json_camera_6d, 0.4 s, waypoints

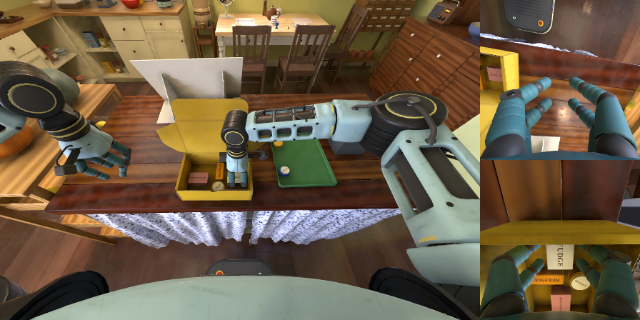R -7 54 564, 1 59 81, 1 81 -59, 52, tips 19 -34 131, 19 34 131, -19 34 131, -19 -34 131. L -332 23 426, -2 59 81, -98 13 -12, 25, tips 19 21 131, 19 -21 131, -19 -21 131, -19 21 131. Base. Head -1 54. Camera 1424, 0 -59 -81
{"right": {"position": [-0.007, 0.054, 0.564], "rotation": [1.000, -0.012, -0.003, 0.008, 0.806, -0.592], "gripper": 0.052, "thumb": [0.019, -0.034, 0.131], "index": [0.019, 0.034, 0.131], "middle": [-0.019, 0.034, 0.131], "ring": [-0.019, -0.034, 0.131]}, "left": {"position": [-0.332, 0.023, 0.426], "rotation": [0.173, 0.796, -0.580, -0.985, 0.126, -0.120], "gripper": 0.025, "thumb": [0.019, 0.021, 0.131], "index": [0.019, -0.021, 0.131], "middle": [-0.019, -0.021, 0.131], "ring": [-0.019, 0.021, 0.131]}, "base": [0.000, 0.000, 0.000], "head": [-0.009, 0.936]}

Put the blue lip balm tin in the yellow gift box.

{"right": {"position": [0.045, 0.010, 0.491], "rotation": [1.000, -0.005, -0.008, -0.001, 0.807, -0.591], "gripper": 0.044, "thumb": [0.019, -0.030, 0.131], "index": [0.019, 0.031, 0.131], "middle": [-0.019, 0.030, 0.131], "ring": [-0.019, -0.031, 0.131]}, "left": {"position": [-0.332, 0.023, 0.425], "rotation": [0.173, 0.796, -0.580, -0.985, 0.126, -0.121], "gripper": 0.026, "thumb": [0.019, 0.021, 0.131], "index": [0.019, -0.021, 0.131], "middle": [-0.019, -0.021, 0.131], "ring": [-0.019, 0.021, 0.131]}, "base": [0.000, 0.000, 0.000], "head": [-0.007, 0.936]}
